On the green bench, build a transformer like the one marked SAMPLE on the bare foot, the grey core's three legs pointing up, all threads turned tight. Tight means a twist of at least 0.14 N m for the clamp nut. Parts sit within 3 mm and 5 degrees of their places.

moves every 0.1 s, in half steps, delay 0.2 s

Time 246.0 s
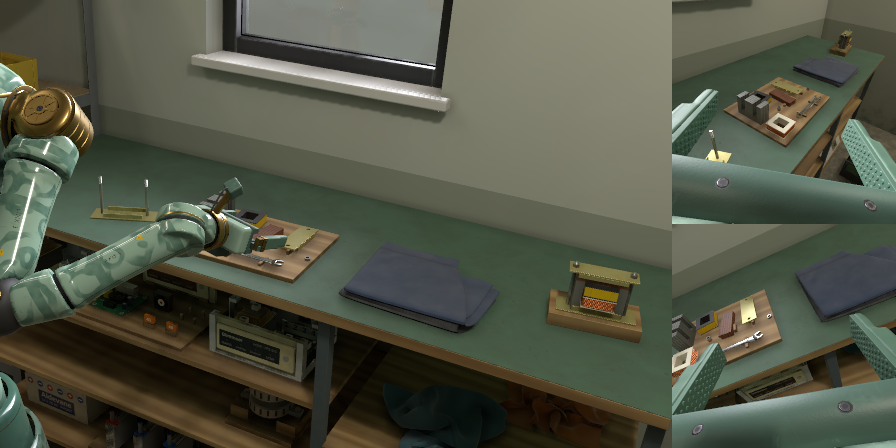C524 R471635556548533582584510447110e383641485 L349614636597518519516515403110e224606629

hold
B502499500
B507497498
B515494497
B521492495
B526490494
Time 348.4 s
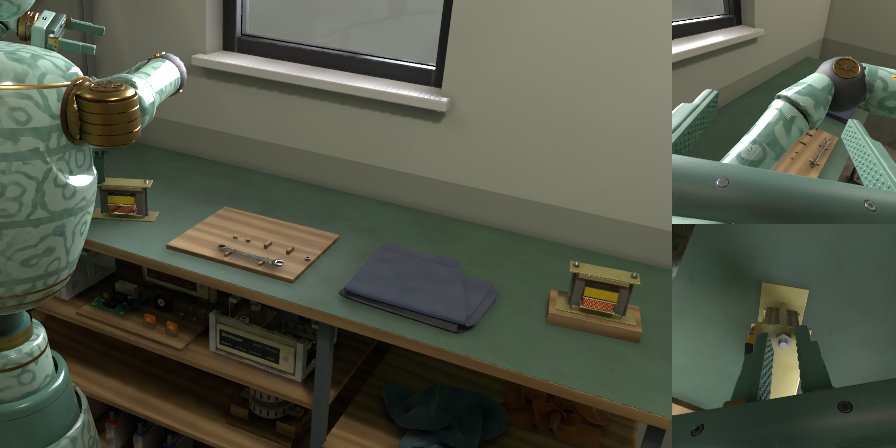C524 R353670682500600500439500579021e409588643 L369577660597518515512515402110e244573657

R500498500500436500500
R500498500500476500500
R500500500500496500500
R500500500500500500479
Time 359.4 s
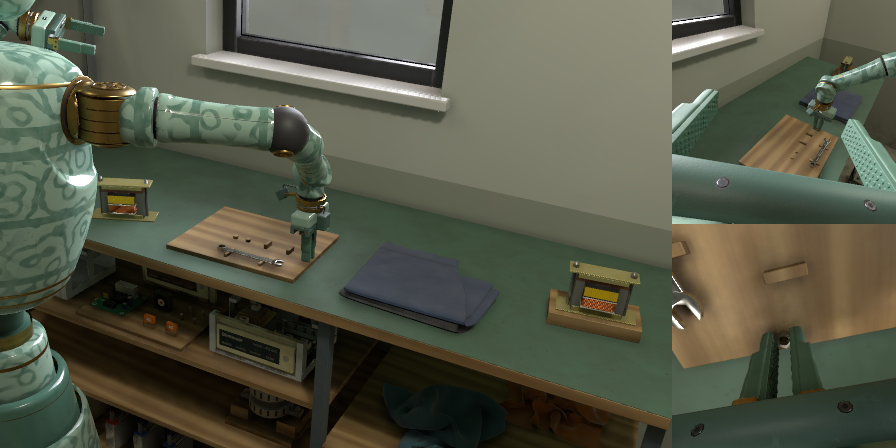C524 R490691637499600500534500594012e480595577 L369577660597518515512515402110e244573657

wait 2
R497474500500498500500
R493446503500494500500
R481430508500484500500
R472428513500472500500
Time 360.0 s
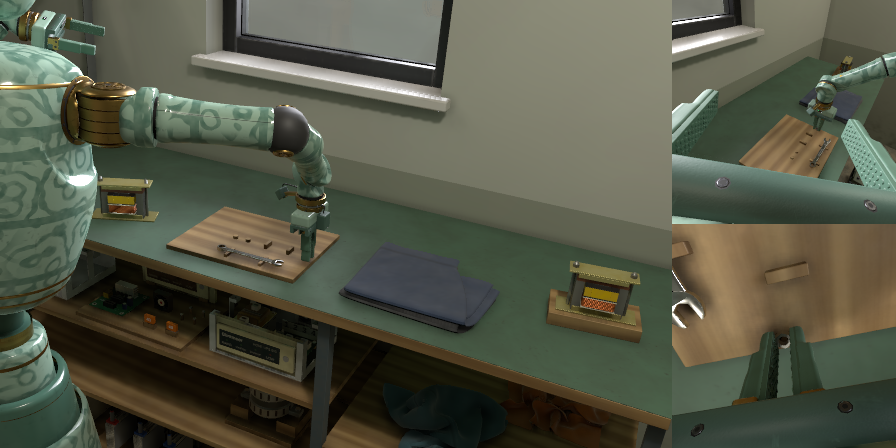C524 R490687637500600500533500594012e481593574 L370577660597518515512515402110e244573657

R466428515498464501500
R464432516498462501500e501476494
R461438519498462501500e500476503
R455448521498464501500
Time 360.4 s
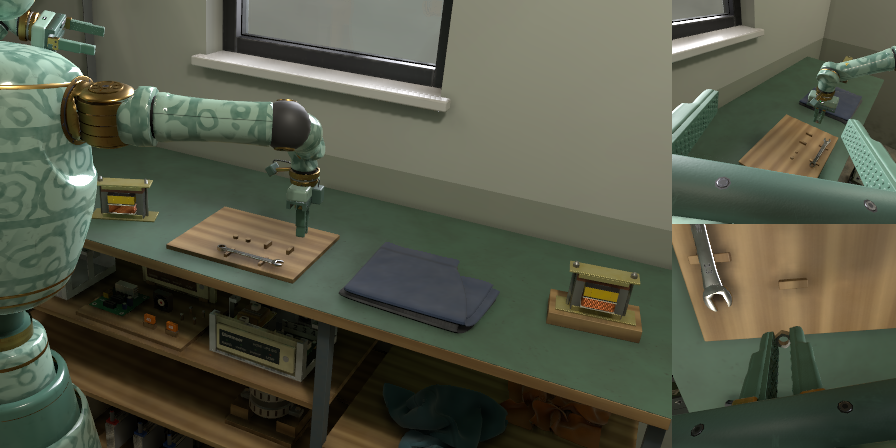C524 R484672639500600501512499599012e481588571 L369577660597518515512515402110e244573657

R448462524498464501500
R440476528500462500500
R433488531500462500500
R428496532500464500500
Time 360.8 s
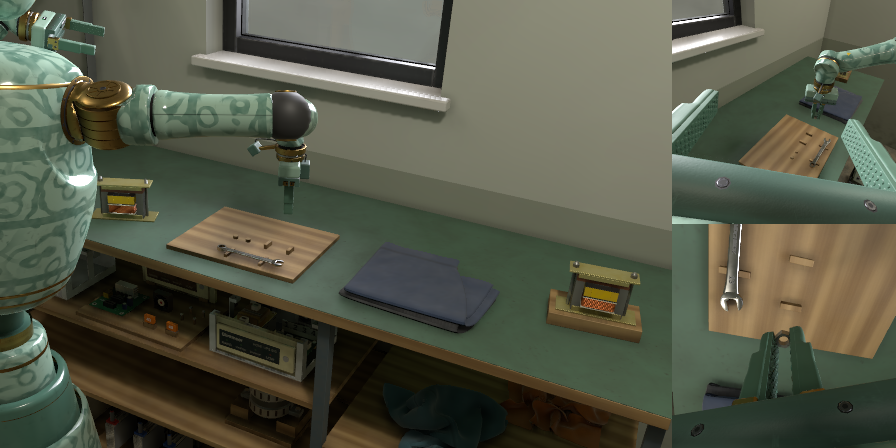C524 R476663643500600500489500599012e481586573 L369577659597518515512515402110e244573657

R427498534500464500500
R428498535501464502500
R427498534501462502500
R427498534500462500500e481488556
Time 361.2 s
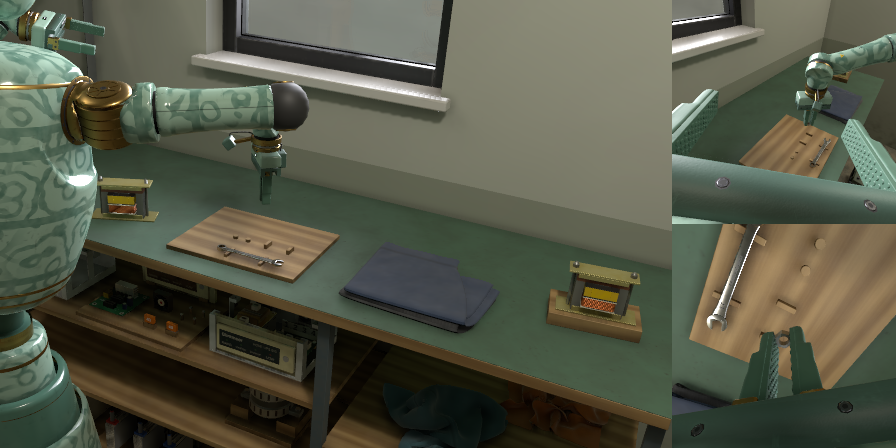C524 R461661649501600500462500593012e479584582 L369577660597518515512515402110e244573657

R427498534500464500500e477484560
R427498534500464500500
R428498532501464502500
R428500532501464502500
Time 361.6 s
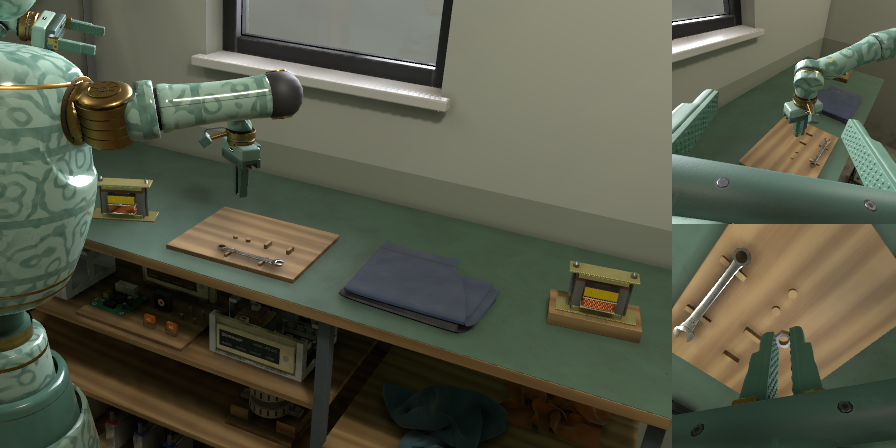C524 R446661656501600500438501579012e475581594 L369577660597518515512515402110e244573657

R427500534500462500500
R427498534500462500500
R427498534500464500500
R428498532501464502500
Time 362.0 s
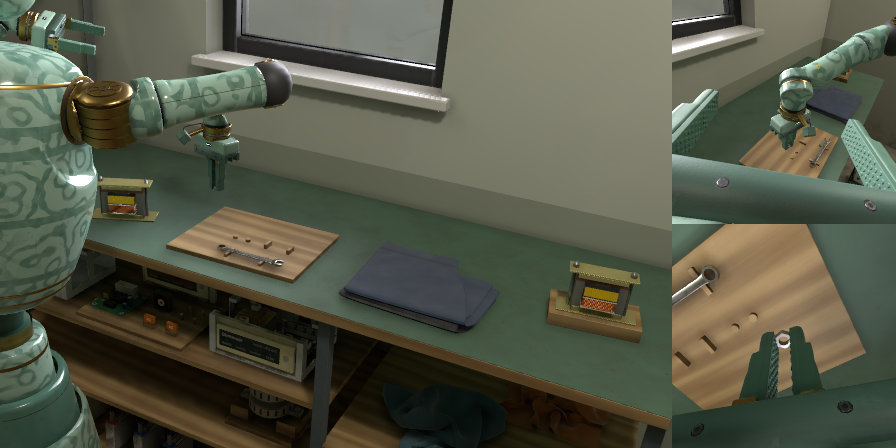C524 R428661664501600500417501556012e467580609 L370577660597518515512515402110e244573657

R428498532501464502500
R427498534500464500500
R427498534500462500500
R428498532500462500500
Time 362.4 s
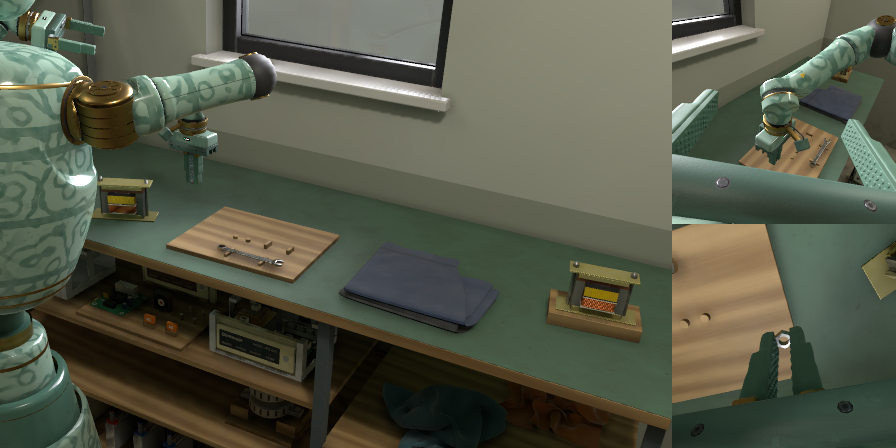C524 R415661670500600500406500535012e460580618 L369577660597518515512515402110e244573657

R428498532501464502500
R427498534503464500500
R427500534502464499500
R431502530500464500500
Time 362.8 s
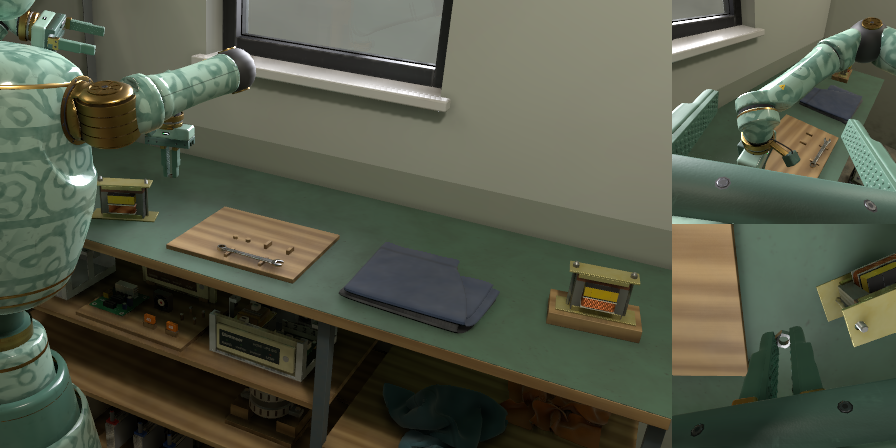C524 R397661677500600499400500505012e445580630 L369577660597518515512515402110e244573657

R446506523500472500500
R464510516503482500500
R484508508503492500500
R494502502
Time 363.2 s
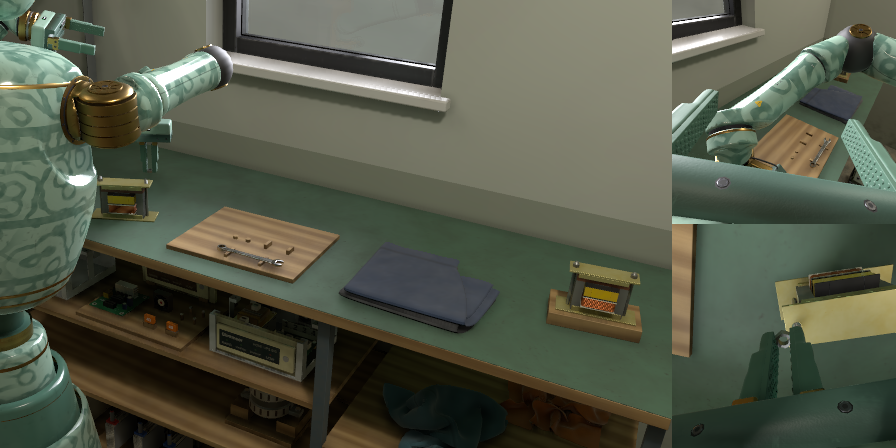C524 R384662683500600499402500482012e434582636 L369577660597518515512515402110e244573657

R500500500500500500500
hold
hold
R500506497
R500512497
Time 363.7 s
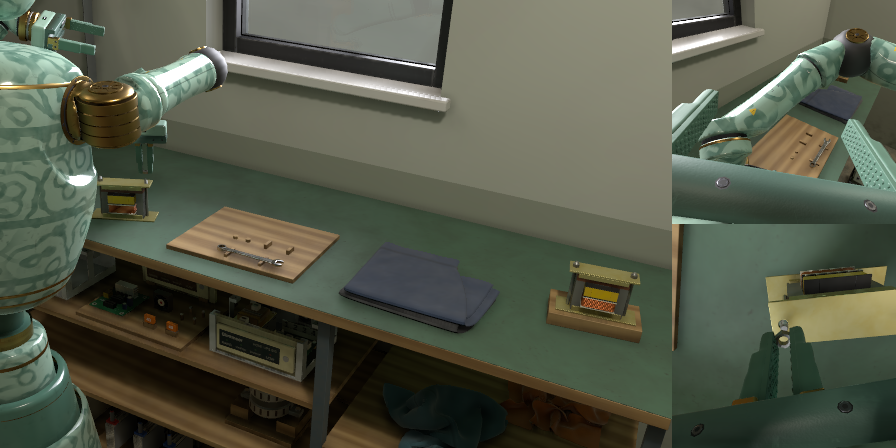C524 R382663684500600500402500480012e433583637 L369577660597518515512515402110e244573657

R500516500
R500514500
R499514498
R499512498
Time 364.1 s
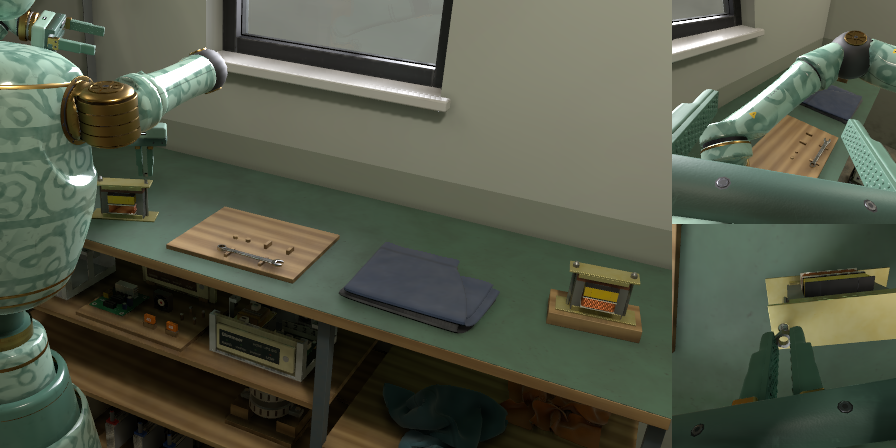C524 R382666684500600500402500480012e433584637 L369577660597518515512515402110e244573657

R502510499
R502508499
R502506499
R500504500
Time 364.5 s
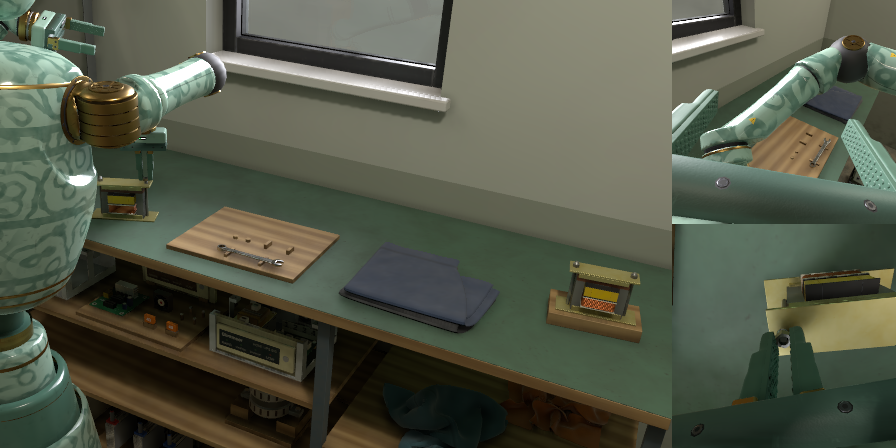C524 R382668684500600500402500480012e432586637 L369577660597518515512515402110e244573657

hold
hold
hold
R502502499500514500500
R500500497500536500500
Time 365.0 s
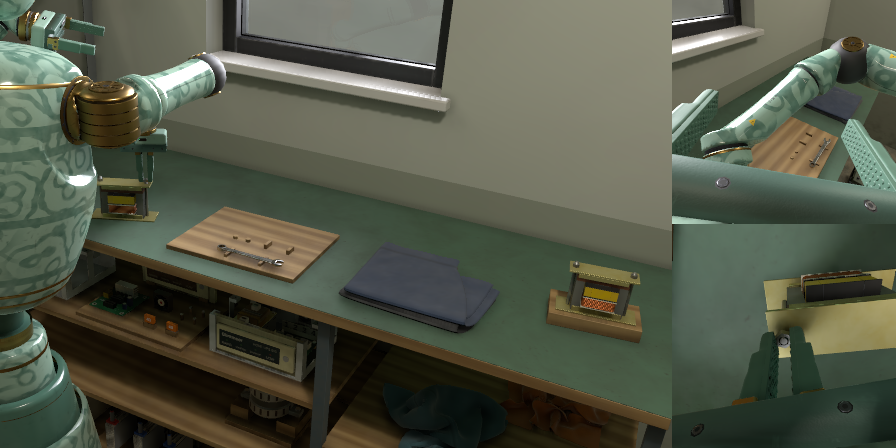C524 R382669684500600500402500480012e432586637 L369577659597518515512515402110e244573657

R500500497500566500500
R499500498501592502500
R499500498501606502500
R499500498501608502500
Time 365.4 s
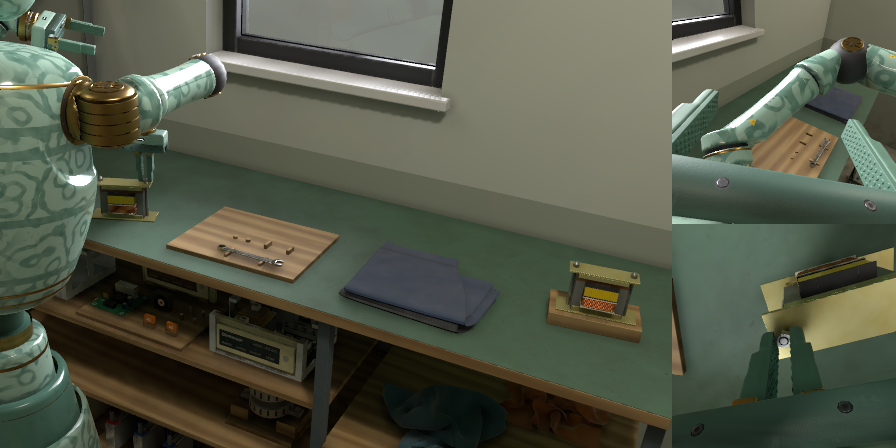C524 R382669684500600500401500515012e433587637 L369577660597518515512515402110e244573657

R499500498501608502500
R499500498501608502500
R499500498501608502500
R499500498501608502500
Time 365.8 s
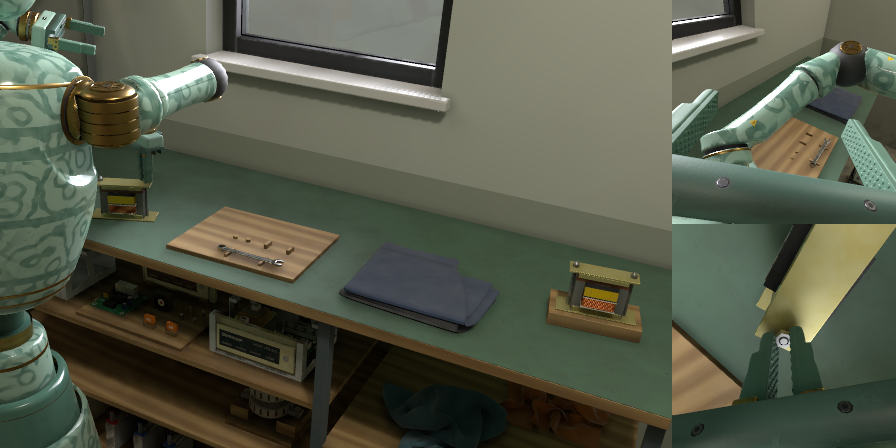C524 R382669684500600500434500575012e433589637 L369577660597518515512515402110e244573657

R499500498503610500500
R499502498503608500500
R499502498503608500500
R499502498503608500500
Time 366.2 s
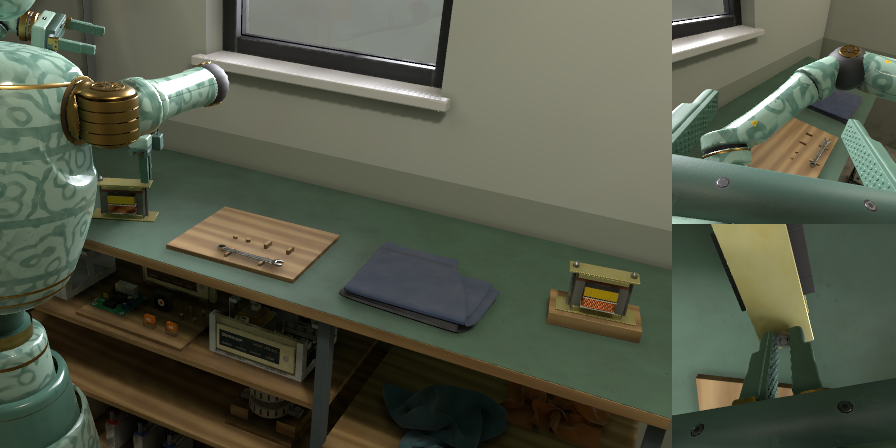C524 R382669683501600500517500598012e434592636 L369577660597518515512515402110e244573657

R500502500501608502500
R500502500501608502500
R500502500503608500500
R500502500503608500500
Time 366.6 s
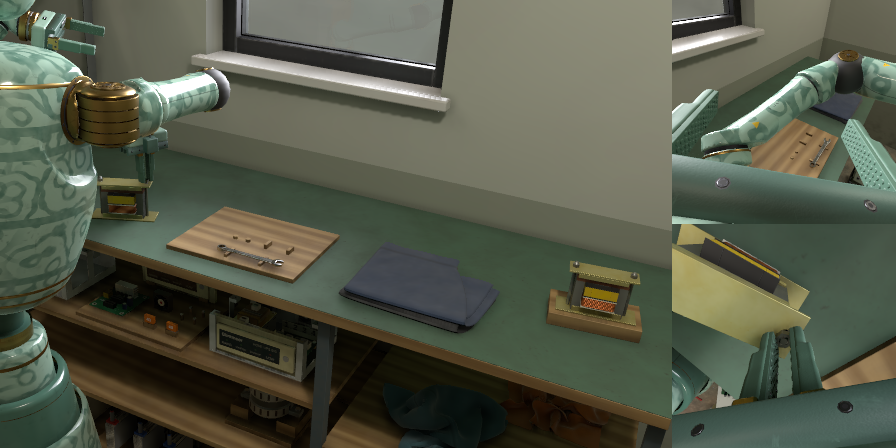C524 R382669683500600499576500564012e435594636 L369577659597518515512515402110e244573657

R500502500503608500500
R502502499503610500500e503530495
R502502499503608500500
R502504499500608500500
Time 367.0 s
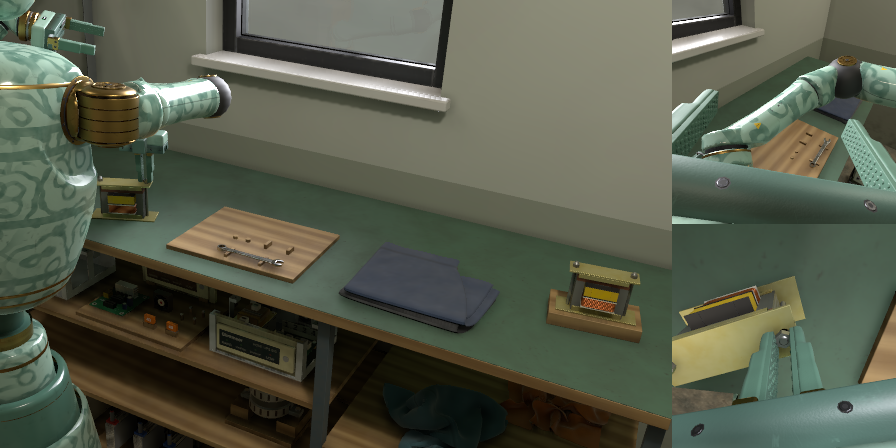C524 R382669683500600500598500481012e436599635 L369577659597518515512515402110e244573657

R502504499500608500500
R502504499500608500500
R503504497500608500500
R503504497502608499500
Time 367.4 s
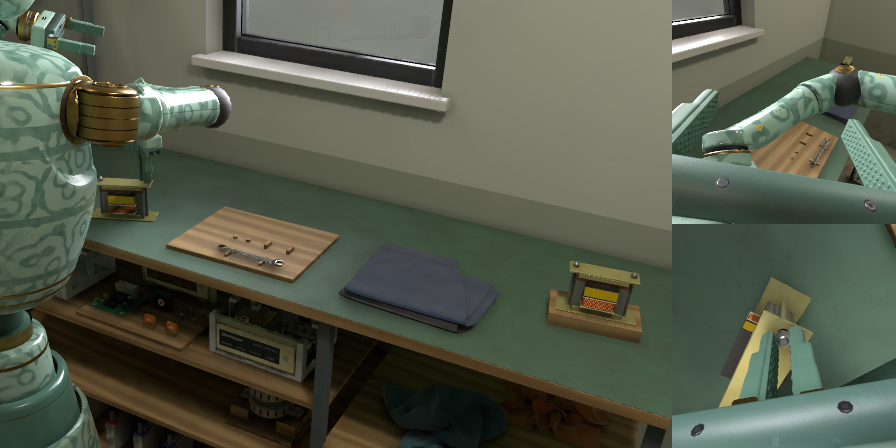C524 R382669684500600500563500422012e436603634 L369577659597518515512515402110e244573657

R503504497502610499500
R502504496500610500500
R503504495501608502500
R503506495500600500500
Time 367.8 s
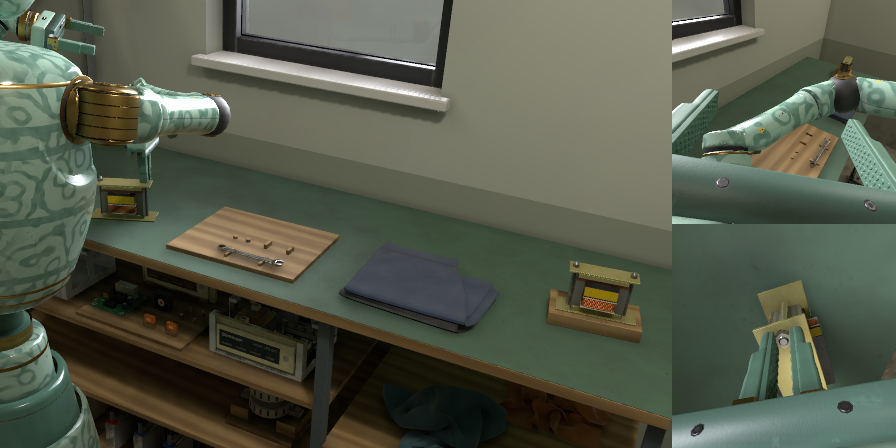C524 R382668684500600500478500403012e435609633 L369577660597518515512515402110e244573657

R503506495500564500500
R502506493499524498500
hold
R502506493497500500500
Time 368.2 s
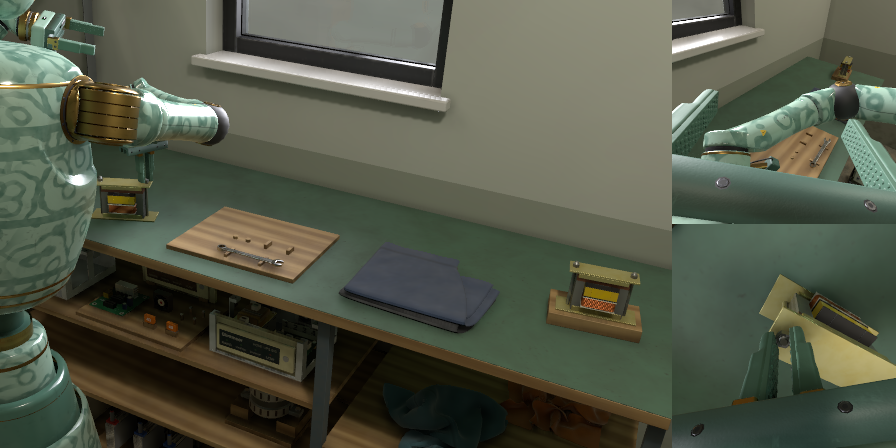C524 R382668684500600501428500431012e435612632 L369577660597518515512515402110e244573657

R502506493497500500510
R502506493497500500509
hold
R500498500
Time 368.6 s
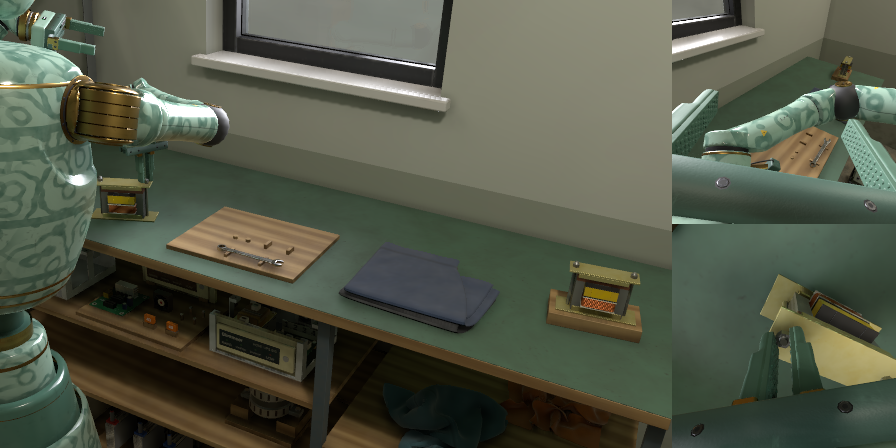C524 R382668684500600501427500431014e435612632 L369577660597518515512515402110e244573657

R500498500500492500500
R500498500500454500500
R500498500500414500500
R500498500499394498500
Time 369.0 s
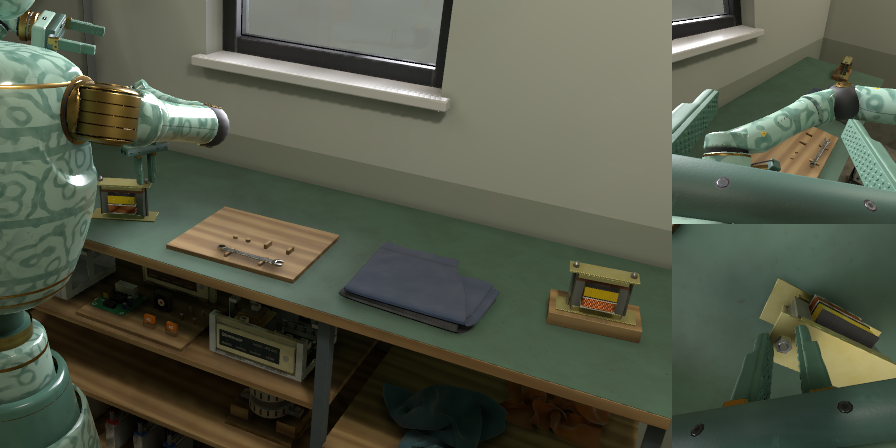C524 R382669683500600500432500427021e435611632 L369577660597518515512515402110e244573657

R500498500497392500500
R500498500498392501500
R500498500498390501500
R500498500500390500500
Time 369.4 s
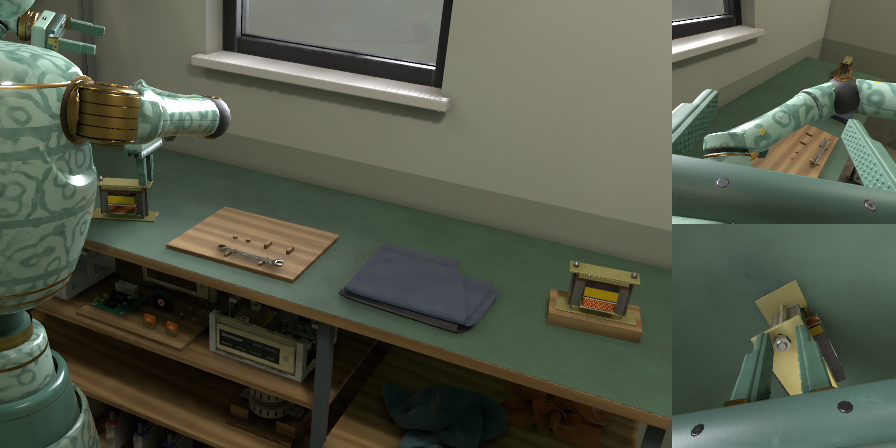C524 R382669684500600500491500400021e435607633 L369577660597518515512515402110e244573657

R500498500500392500500
R500498500499392498500
R500498500499390498500
R500498500500390500500
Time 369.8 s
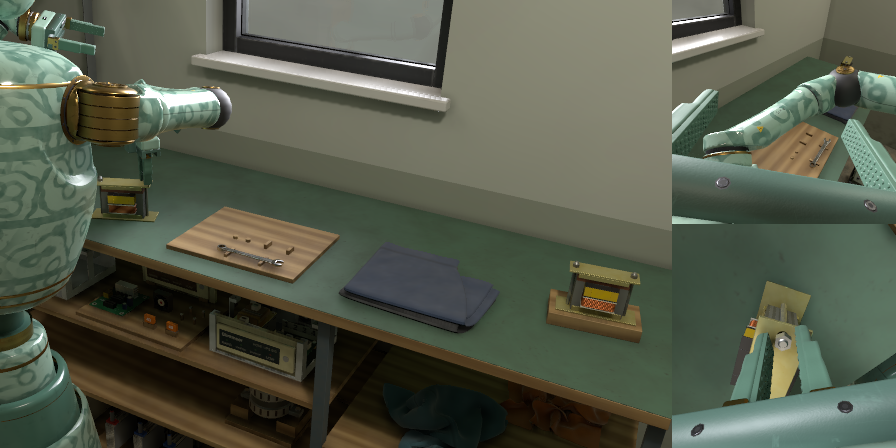C524 R382669684500600500573500431021e436601635 L369577660597518515512515402110e244573657

R499498498498390501500
R500498500497392500500
R500498500499392498500
R500498500500390500500
